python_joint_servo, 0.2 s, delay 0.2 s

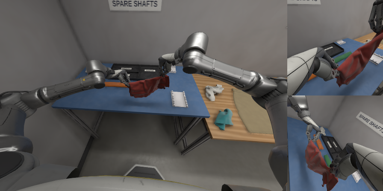R joints 65 51 -51 124 58 -72 44, 621 -61 289, 7 7 -99, 77 63 10, 0, tips 17 38 133, 25 50 134, 7 52 136, -11 52 131. L joints 44 62 -48 122 56 -49 64, 623 154 189, -6 -47 -88, -97 24 -6, 0, tips 17 -43 135, 26 -53 135, 7 -53 136, -11 -51 131. Torso joints 833. Base. Head 5 48. Camera 135 8 629, 66 6 -75, 9 -100 0
right.servo_j([1.139, 0.892, -0.895, 2.162, 1.018, -1.255, 0.776])
right.gripper.move(0.000)
right.move_thumb(0.017, 0.038, 0.133)
right.move_index(0.025, 0.050, 0.134)
right.move_middle(0.007, 0.052, 0.136)
right.move_ring(-0.011, 0.052, 0.131)
left.servo_j([0.761, 1.090, -0.837, 2.136, 0.974, -0.862, 1.111])
left.gripper.move(0.000)
left.move_thumb(0.017, -0.043, 0.135)
left.move_index(0.026, -0.053, 0.135)
left.move_middle(0.007, -0.053, 0.136)
left.move_ring(-0.011, -0.051, 0.131)
torso.move(0.833)
base.move(0.000, 0.000, 0.000)
head.move(0.087, 0.838)

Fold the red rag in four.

right.servo_j([1.096, 0.840, -0.954, 2.196, 0.818, -1.377, 1.013])
right.move_thumb(0.021, 0.075, 0.115)
right.move_index(0.018, 0.030, 0.123)
right.move_middle(0.005, 0.040, 0.129)
left.servo_j([0.849, 1.134, -0.869, 2.198, 0.933, -1.007, 1.088])
left.move_thumb(0.023, -0.083, 0.112)
left.move_index(0.018, -0.030, 0.123)
left.move_middle(0.005, -0.039, 0.128)
left.move_ring(-0.011, -0.052, 0.131)
